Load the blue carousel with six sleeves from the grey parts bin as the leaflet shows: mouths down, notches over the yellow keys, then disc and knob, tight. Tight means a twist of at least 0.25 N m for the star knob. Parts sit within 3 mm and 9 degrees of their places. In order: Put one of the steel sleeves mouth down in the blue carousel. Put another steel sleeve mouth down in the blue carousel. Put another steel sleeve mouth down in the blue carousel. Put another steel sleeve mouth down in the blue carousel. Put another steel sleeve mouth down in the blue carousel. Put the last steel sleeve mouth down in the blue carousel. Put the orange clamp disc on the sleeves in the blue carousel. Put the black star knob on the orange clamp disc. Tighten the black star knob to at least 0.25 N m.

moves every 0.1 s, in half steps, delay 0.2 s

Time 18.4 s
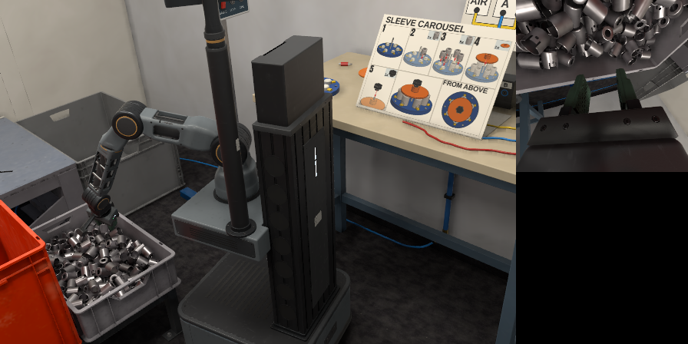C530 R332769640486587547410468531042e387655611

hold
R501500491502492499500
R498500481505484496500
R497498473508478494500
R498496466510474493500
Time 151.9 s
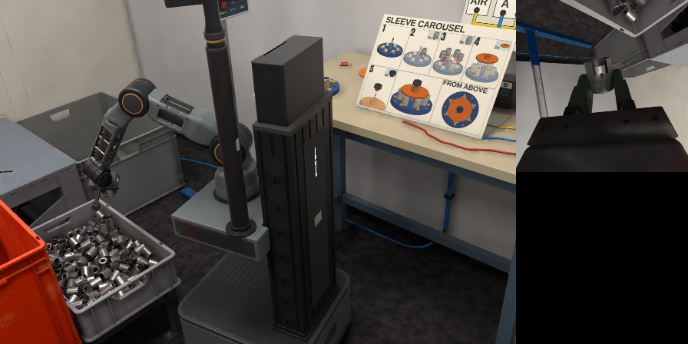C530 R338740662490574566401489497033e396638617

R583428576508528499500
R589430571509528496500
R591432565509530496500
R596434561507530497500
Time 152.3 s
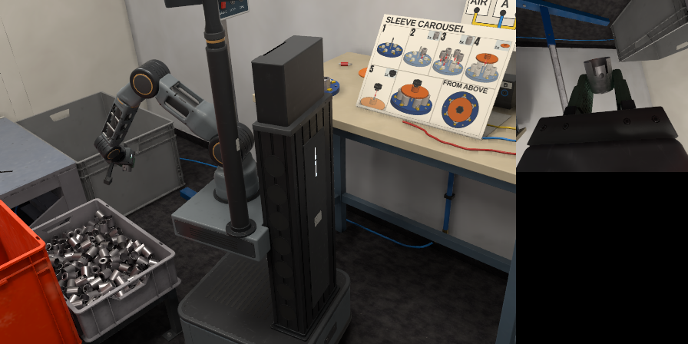C530 R353726677503571571402489515033e406627623

R601436557507530497500
R605436553509532496500
R608438549509532496500
R610440544507532497500
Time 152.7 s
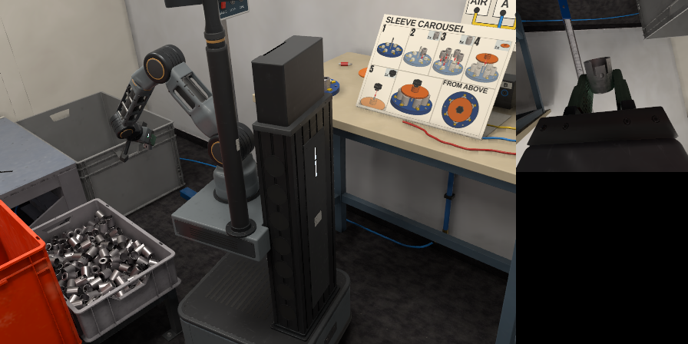C530 R376709692522566572408490538033e418618626

R612440539507534495500
R616442533507536495500
R618444527507536495500
R618446521506538493500
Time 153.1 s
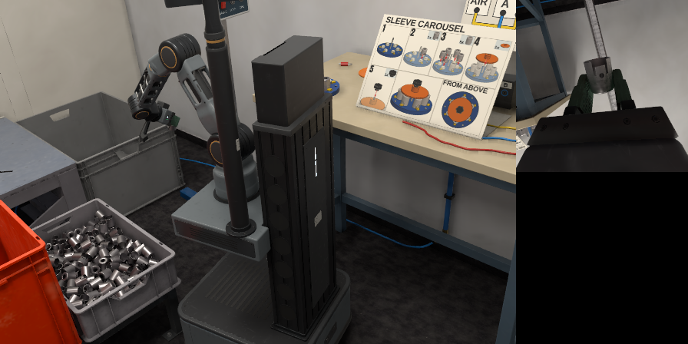C530 R401696702541561568420489559033e430611627

R620446516506540493500
R621448509506540493500
R623446504506540493500
R621446498505542491500
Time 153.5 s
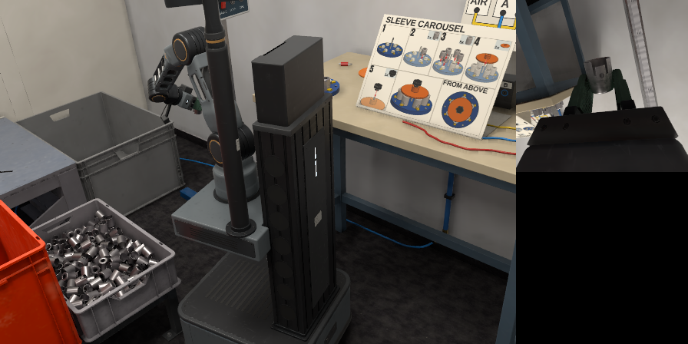C530 R428684706561556555439489579033e441607626

R621446494502546490500
R623446486501548491500
R620444481501550491500
R616442476498554490500
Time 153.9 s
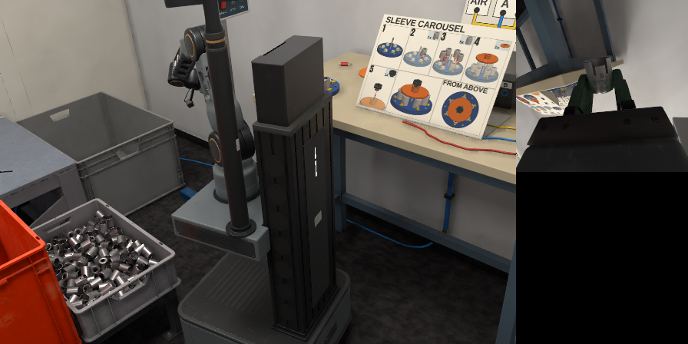C530 R455672706579551534467489594033e450604624

R612442472495558489500
R599444468493558490500
R582450467490556491500
R561466469489552494500
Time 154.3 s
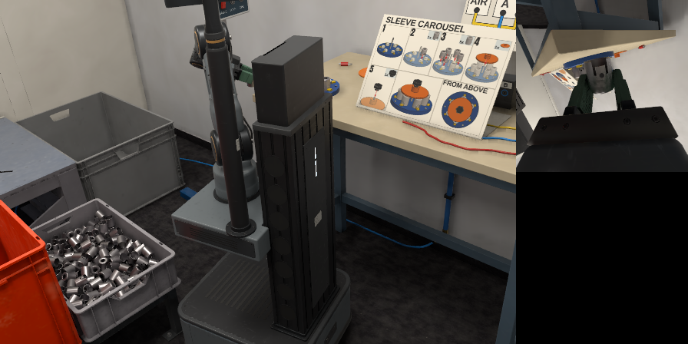C530 R481660700589546499506491599033e455604625

R537486475489546496500
R518518486490532498500
R507544495493518499500
R501546497
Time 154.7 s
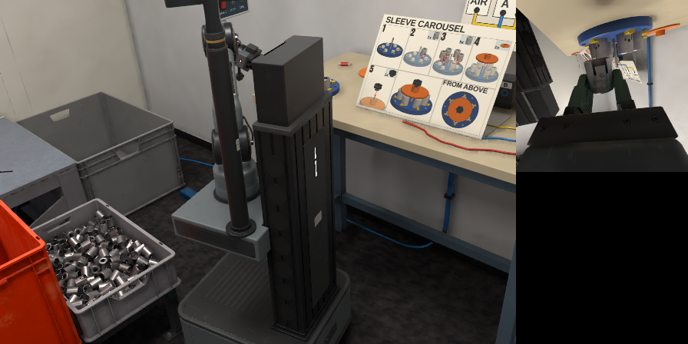C530 R495652693583541461543498590033e459606632

R499536498
R500520500
hold
hold
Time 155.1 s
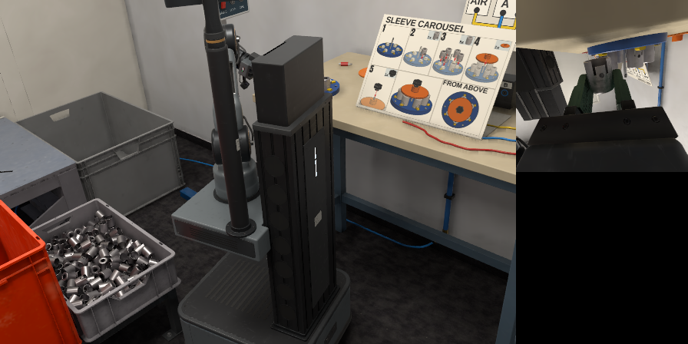C530 R496661692580539454550500586033e459609637

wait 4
R499500498
hold
hold
hold
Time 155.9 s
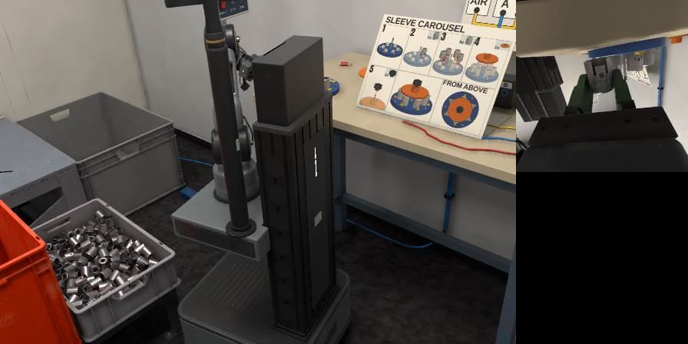C530 R496662692580539454550500587033e459609637

R500504500499500498500
R500510500
R500514500
R500514500
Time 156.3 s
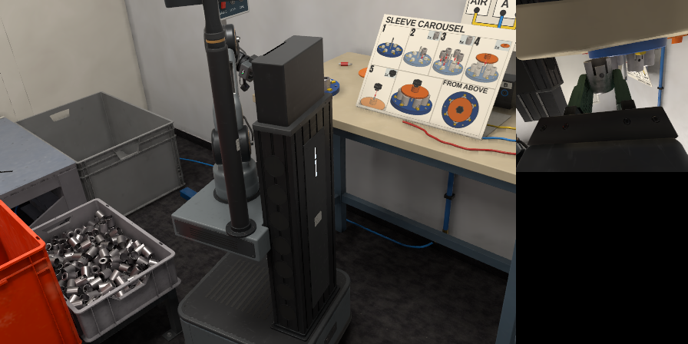C530 R496663692580538454550500586033e459609638

R500512500
R500508500
hold
hold
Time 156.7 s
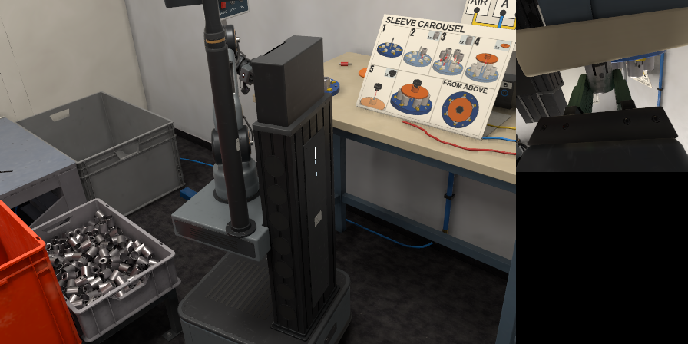C530 R496666692580538454550500587033e459610639

R500504500498500501517
hold
hold
hold
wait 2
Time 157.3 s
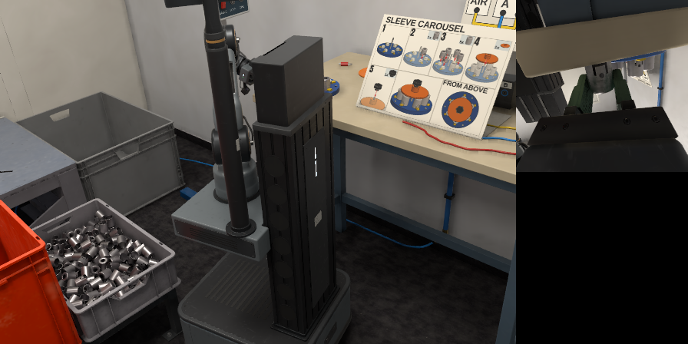C530 R496666692580538454550500587035e459610639

hold
hold
R500500500503506503500
R500500500507514510500
R500500500511524515500
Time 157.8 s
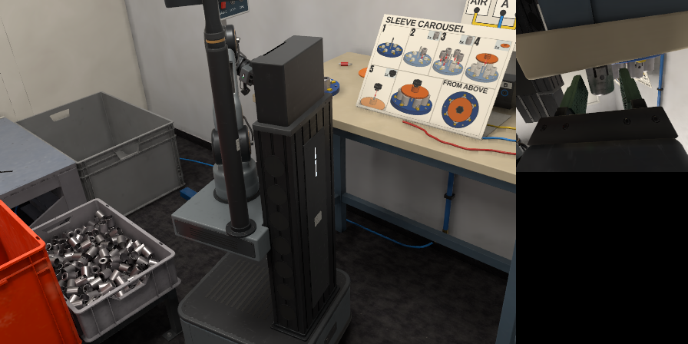C530 R496666692580538453550500587050e459610639

R499498498514536518500
R498498496517546519500
R498500496519554518500
R499500498522558517500
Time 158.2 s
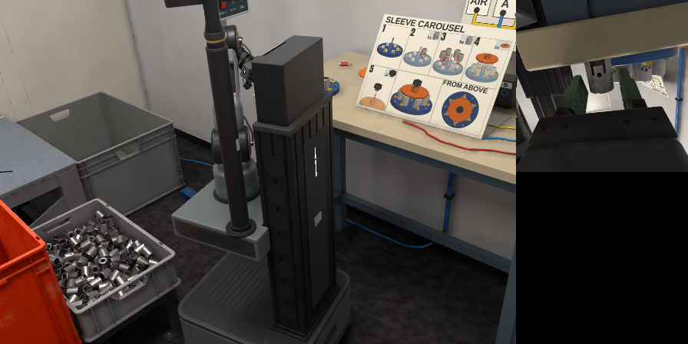C530 R495666692566550443565500576050e462611641

R499500498523558514500
R497500497524560509500
R496500500523562508500
R496500500524562505500
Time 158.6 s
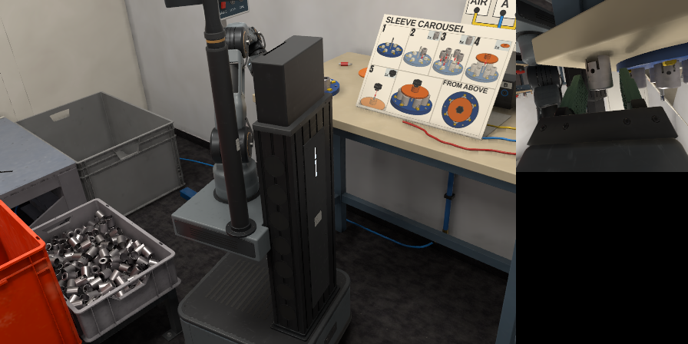C530 R495666691531567432591499541050e467613644

R497500499523562503500
R497502499522560499500
R496502502522562495500
R496500502521562493500
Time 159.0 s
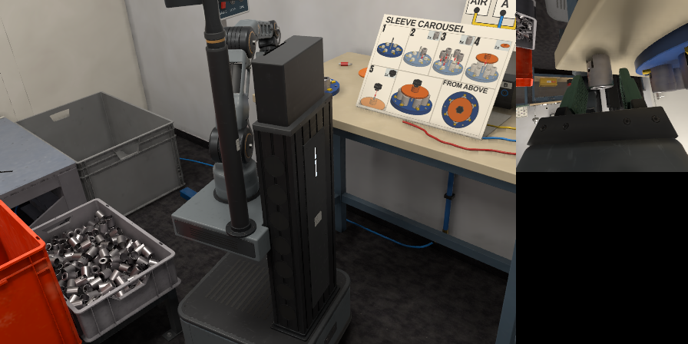C530 R494666691497579439600500495050e473612641

R496500502520562491500
R496502502519562489500
R496502502516562487500
R499500503513562486500
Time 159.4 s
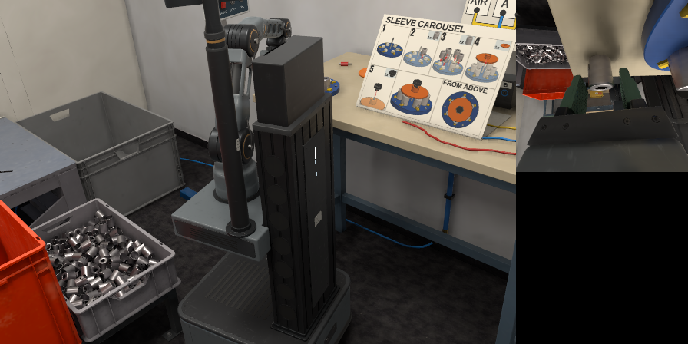C530 R494666691477588459586499449050e474609634

R499500503513562484500
R499502503512560482500
R499502503509562481500
R499502503505562482500
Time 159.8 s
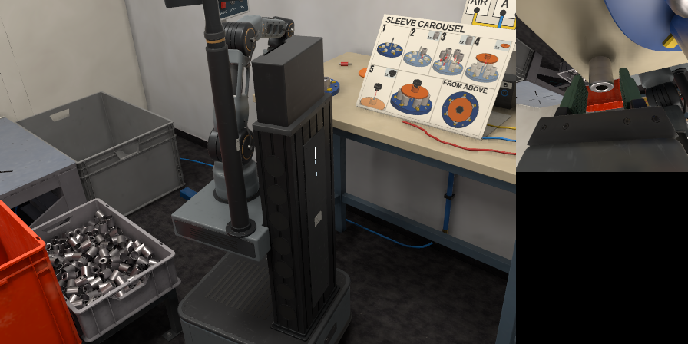C530 R493667692473595482552499415050e472605625

R499502503503562481500
R500502504501562482500
R500502504500562480500
R501500502498556481500
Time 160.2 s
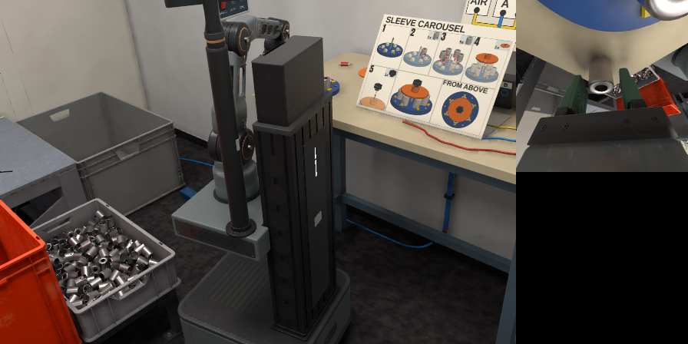C530 R493667692483598498507499400050e468602617

R501500502496546486500
R501502502496538491500
R501502502497532493500
R501500502498522494500
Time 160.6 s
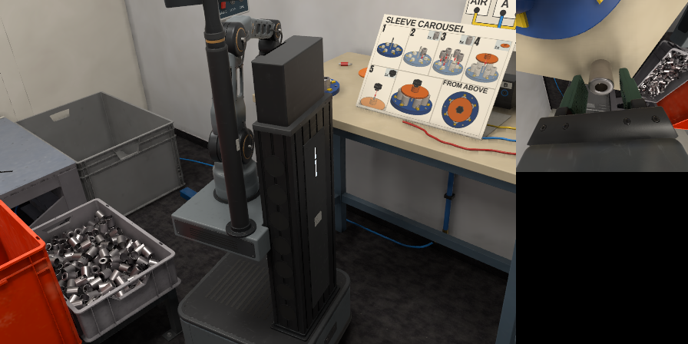C530 R493668693496600501465500407050e466602615

hold
R500500500
hold
hold
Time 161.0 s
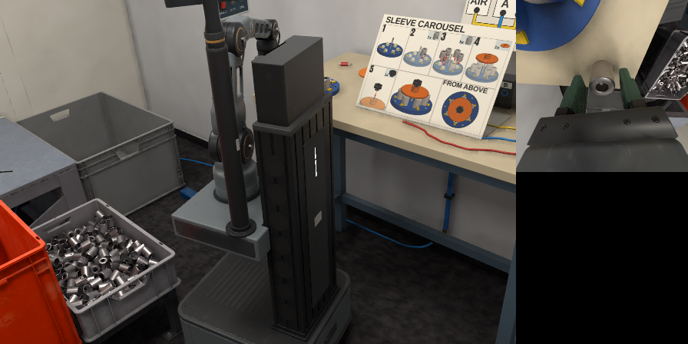C530 R493668693500600500449500414050e466602615

R500500500500500500460
R500500500500500500460
R500500500500500500460
hold
R500500500500500500460
R500500500500500500463
hold
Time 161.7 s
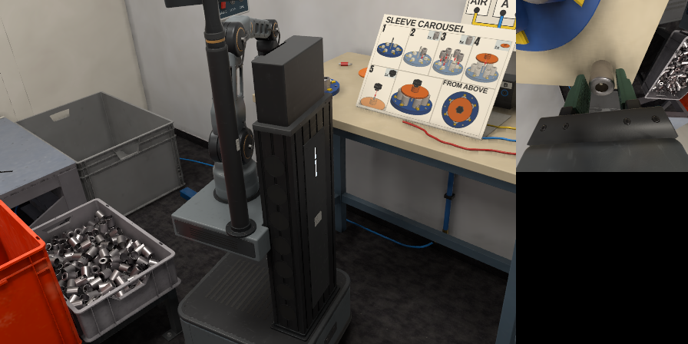C530 R493668693500600500449500414041e466602615

hold
R500490500
R500476500
R502458499500496500500
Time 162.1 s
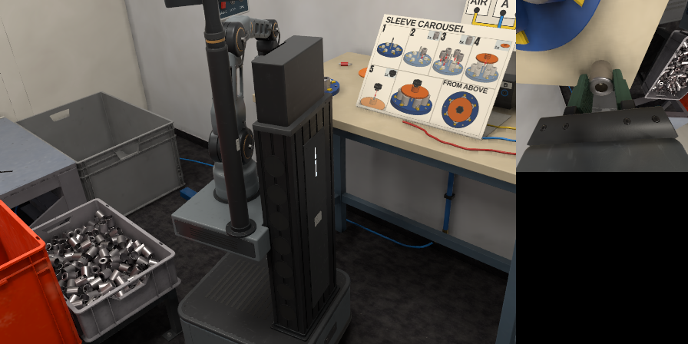C530 R493668693500600500449500414033e466602615

R504444498502490499500
R508440499502478499500
R513446499501464497500
R517458499503452497500
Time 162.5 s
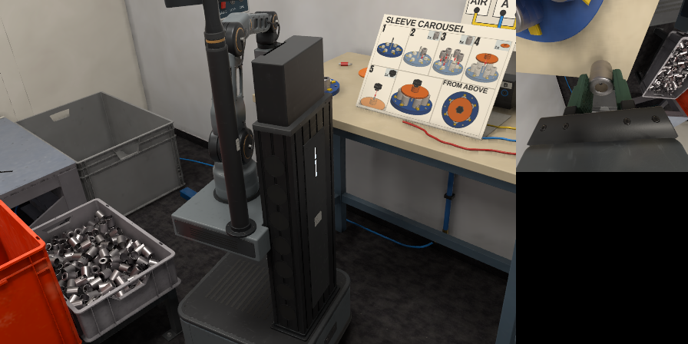C530 R494659693500600501453501412033e465602613

R519466498505446496500
R521470498505442496500
R522474499505440496500
R522476499504438494500
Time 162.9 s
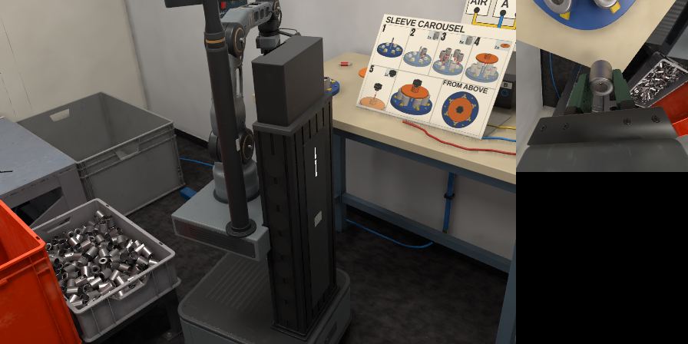C530 R497649693502600503485504401033e465601612

R523480499503440492500
R523482499503440492500
R523482499501440493500
R523484499501440491500
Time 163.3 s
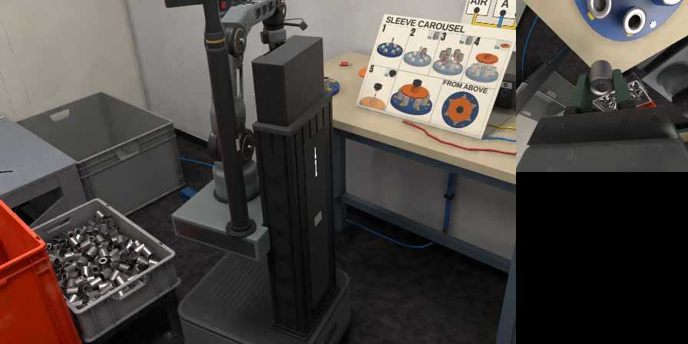C530 R502644692504600508532506405033e466601612

R522486499501440491500
R523486499501440491500
R525488498498440490500
R523488499498440490500
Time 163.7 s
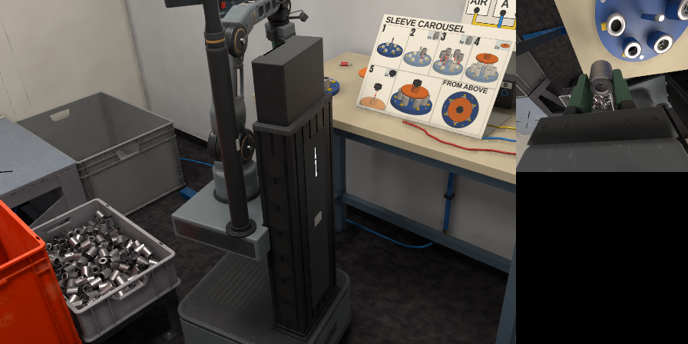C530 R507640692505599511571504430033e466601612

R524488501498440490500
R526492500496440491500
R526492500496440491500
R526492500496440491500
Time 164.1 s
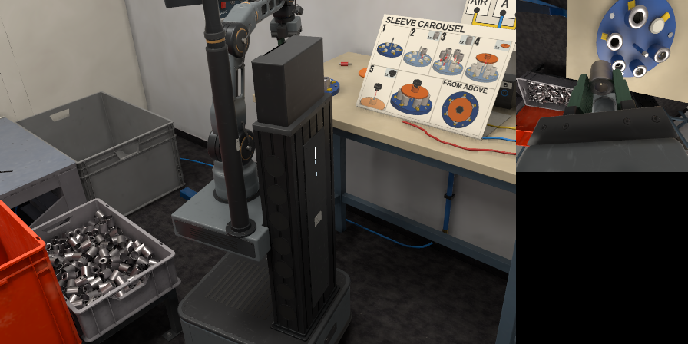C530 R513637692507599512595497470033e468602613

R526494500494438492500
R526496500492440492500
R526496500493440494500
R528498499493440494500
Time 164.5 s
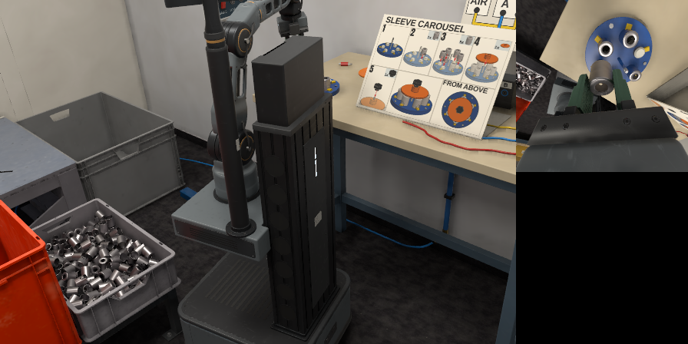C530 R518636692508599512598490517033e470602616

R529500501493440494500
R529500501493440494500
R529502501493440494500
R530504498492440497500
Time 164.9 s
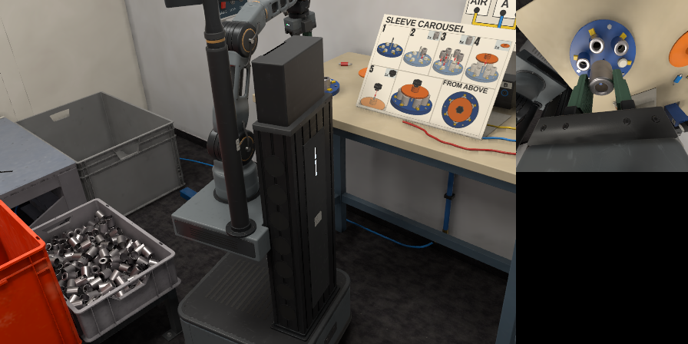C530 R525636692507599510580488559033e473603619

R530506498492440497500
R530508498493440499500
R530510498493440499500
R530514500493440499500
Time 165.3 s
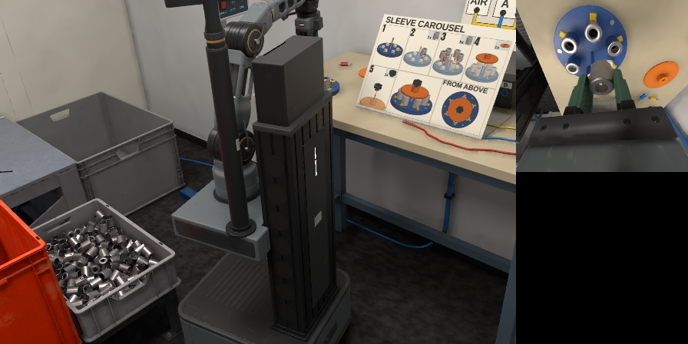C530 R530636691506600508549491587033e478605623

R530516498494440501500
R530520498494440501500
R530524498494444501500
R525532498494450502500
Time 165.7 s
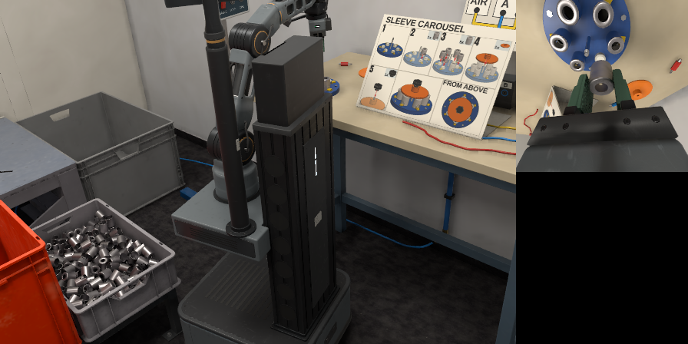C530 R538639691503600504498496600033e483608626

R523540499497458503500
R517548499498468501500
R508552499498482501500
R502548499
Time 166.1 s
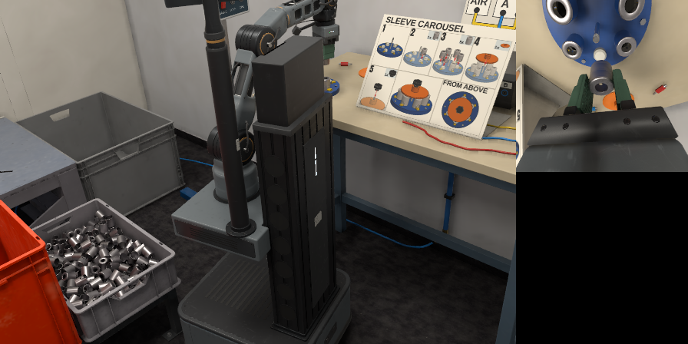C530 R544647691501600501460499592033e487610629

R502540499500498500500
R500524500
R500510500
hold
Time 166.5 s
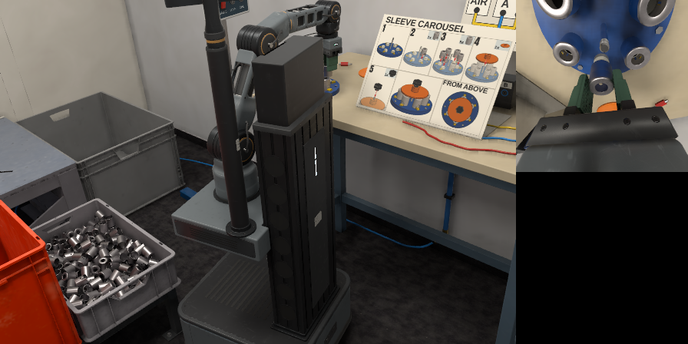C530 R545657690500600500453500588033e487610629

hold
hold
R500504500
R500508500500502500500
R500512500
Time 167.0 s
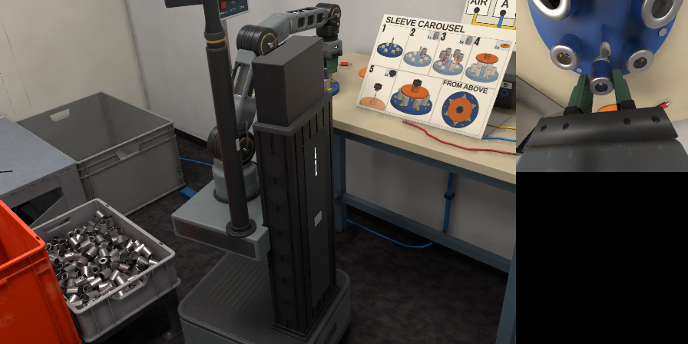C530 R545659690500600500453500588033e487610629

R500516500
R500516500
R500514500
R500510500
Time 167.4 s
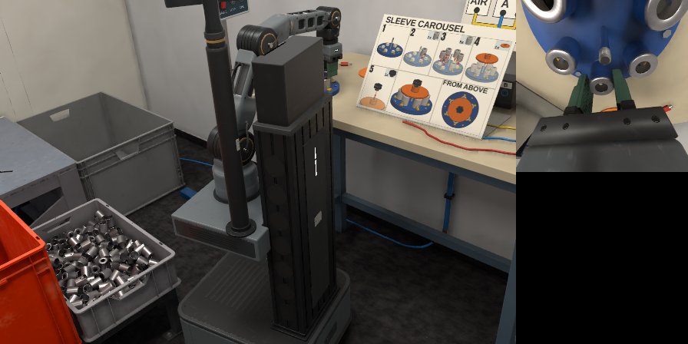C530 R546661690500600500453500588033e487610629

R500508500
hold
R500504500
hold
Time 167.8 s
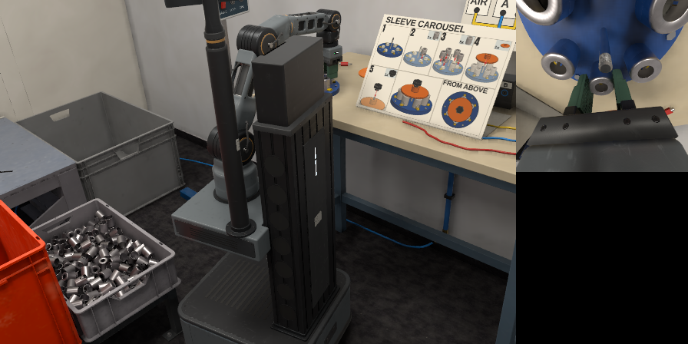C530 R546664690500600500453500588033e487610629

hold
R500502500500500500510
R500500500
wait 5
R498496501
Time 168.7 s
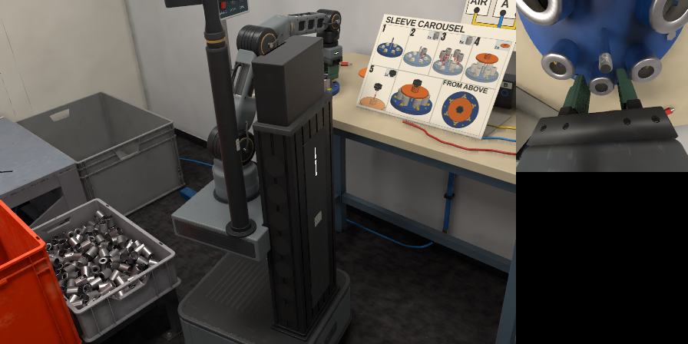C530 R546664690500600500453500588043e487610629

R498482501
R500466500
R502454499500502500500
R503448501502506499500
R503450503505520496500
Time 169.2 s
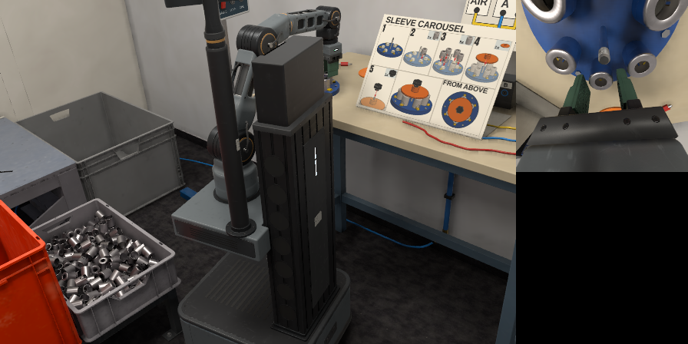C530 R545660690500600500453500588043e487610629

R505456502507534495500
R508462503510542493500
R512466503514548492500
R512468503517554493500
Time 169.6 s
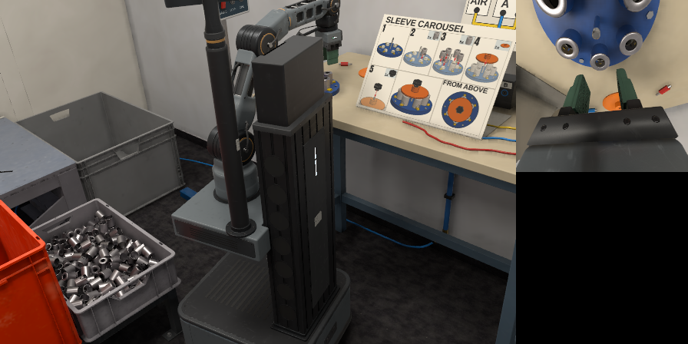C530 R546649691503600503467498594043e487610629

R513470505517558495500
R513472505518558497500
R513474505521558498500
R515478504522558499500
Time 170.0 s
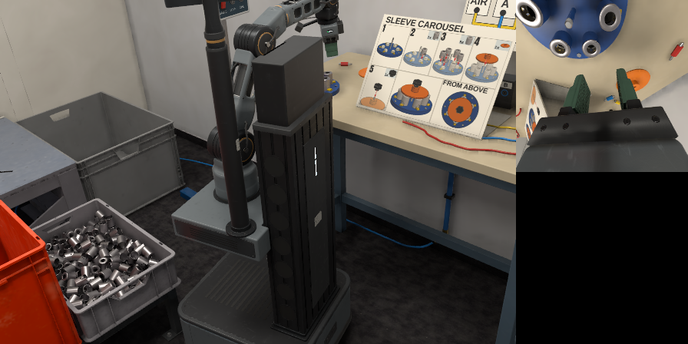C530 R549643692510599511501489599043e485609626

R516482506520558500500
R517486508520556502500
R517490510521556504500
R520496511520558507500
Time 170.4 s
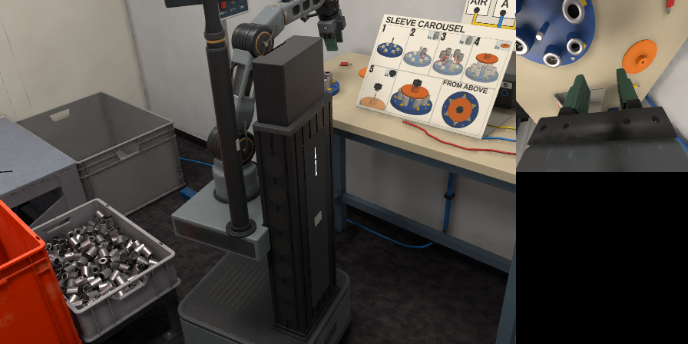C530 R552637693519596520544474586043e484608624

R521502513521558508500
R523510512520556511500
R523518514519556514500
R527526517519556514500
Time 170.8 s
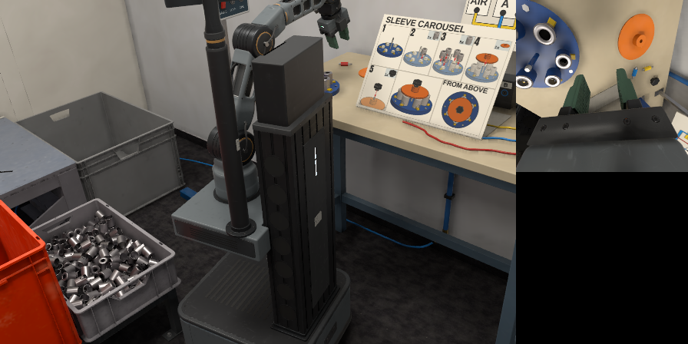C530 R557636695526593526580464548043e485608625

R529532516519556514500
R529538516517556514500
R527540517516556517500
R527542517516556517500
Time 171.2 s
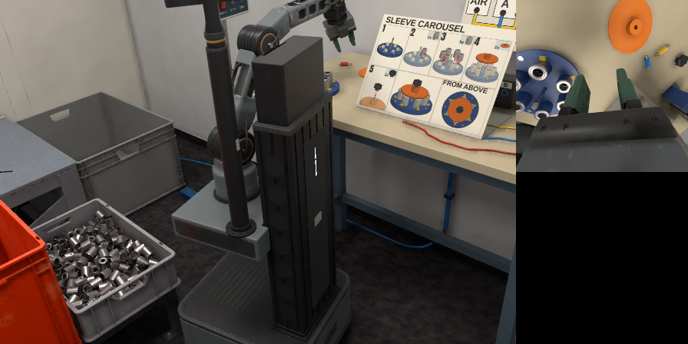C530 R562641699528592528595470505043e488610627

R528540514517554514500
R523534512516550513500
R520526511516546513500
R517518508513538510500
